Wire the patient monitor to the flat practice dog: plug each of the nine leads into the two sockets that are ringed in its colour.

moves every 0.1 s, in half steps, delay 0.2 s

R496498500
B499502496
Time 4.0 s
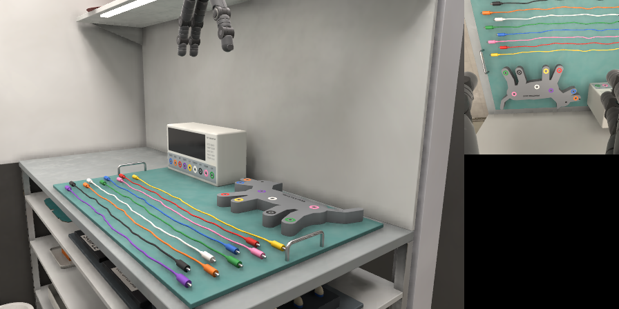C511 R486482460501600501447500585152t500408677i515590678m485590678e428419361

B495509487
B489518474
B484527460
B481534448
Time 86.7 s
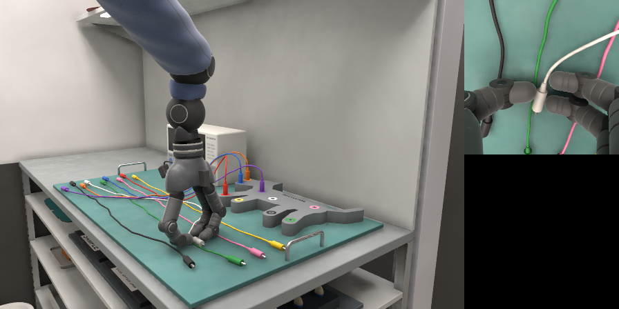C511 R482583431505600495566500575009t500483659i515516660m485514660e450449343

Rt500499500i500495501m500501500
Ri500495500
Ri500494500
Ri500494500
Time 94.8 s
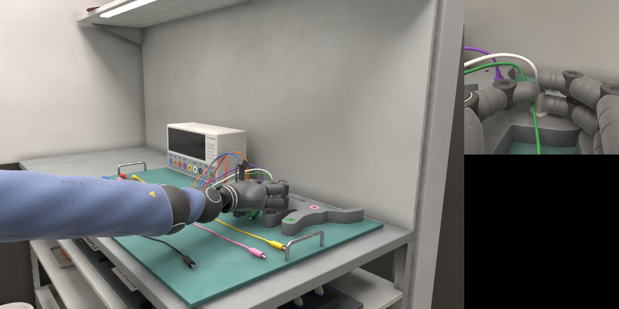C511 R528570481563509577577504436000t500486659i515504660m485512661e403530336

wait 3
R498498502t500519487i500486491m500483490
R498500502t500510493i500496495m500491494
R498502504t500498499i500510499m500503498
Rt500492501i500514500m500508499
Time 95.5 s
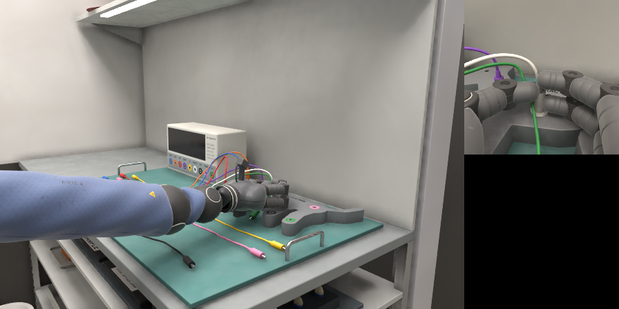C511 R528570481564509577577504436000t500486659i515504660m485512661e403530336

Rt500491501i500516500m500509499
Rt500492501i500511501m500507500
R498498502t500497500i500505501m500503501
Rt500500499i500500501m500500501
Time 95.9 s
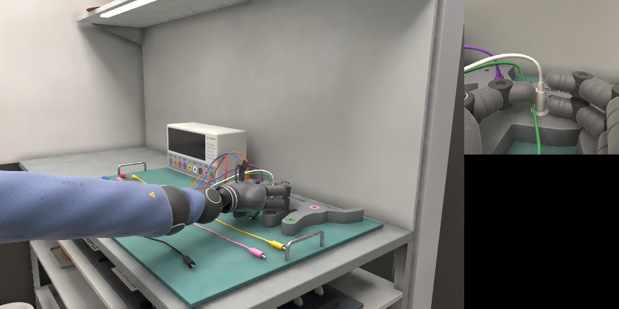C511 R528570481564509577577505436018t500479659i515519659m485520659e403530337

hold
R498496502i500499500
Rt500501500
R496496498
R490494492498498500500
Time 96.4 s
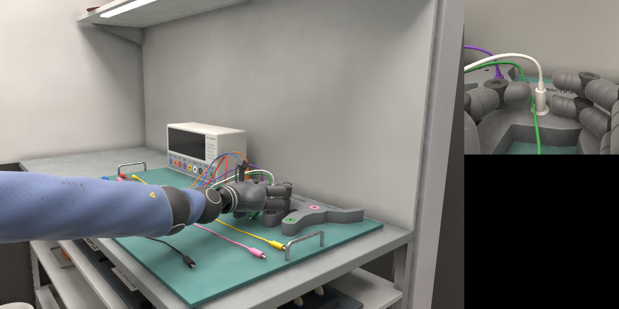C511 R528570481564509577577505436021t500477658i515521660m485521660e403530337

R482488482494494500500
R480480476486488498500
R478470472474480498500
R480464472462472499500
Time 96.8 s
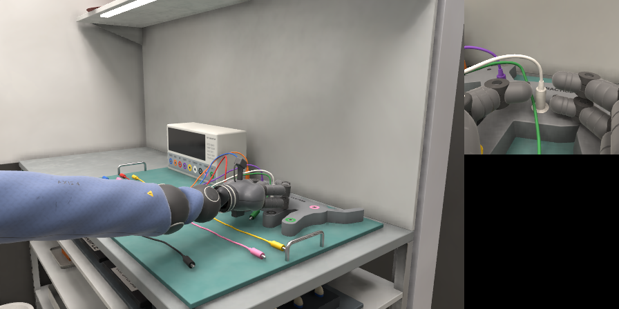C511 R526569479562511578578503438020t500478658i515521660m485521660e403527330

R480464474454466499500
R480468478450462499500
R480476480446458499500
R478486480442456499500
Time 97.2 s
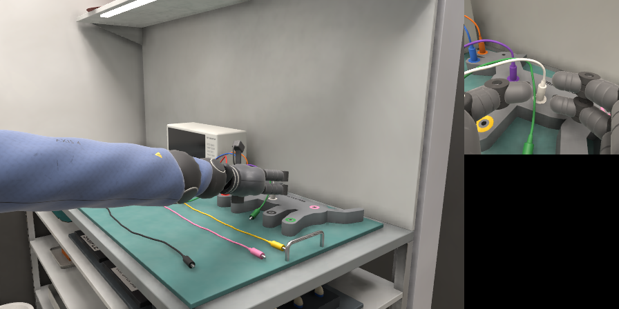C511 R521563473546532583589487455020t500478658i515521660m485521660e417508317

R476494480442456499500
R474498480440456499500e589362549
R474500480440456499500e585362571
R476498482440456499500e578368593
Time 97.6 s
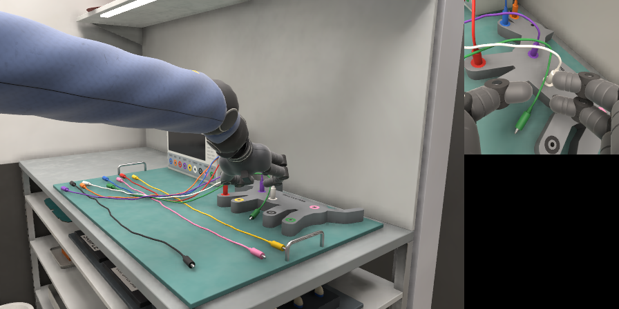C511 R516562468524562574596474491020t500478658i515521660m485521660e434482319

R476502484440458499500e568378613
R478504488440458499500
R482508492440458499500
R486512496440458499500
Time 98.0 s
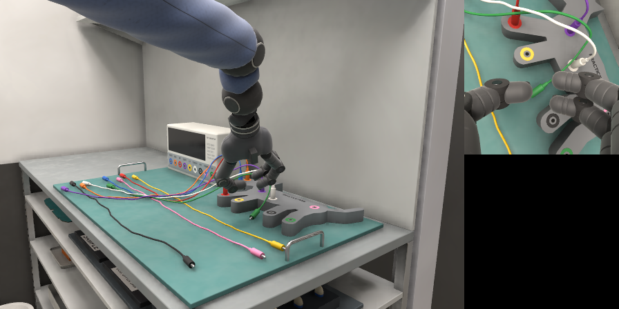C511 R511563464507588548592476530020t500478658i515520660m485521660e447457338

R490514500446462499500
R494512504454470497500
R494508502466478499500
R496504502478486498500
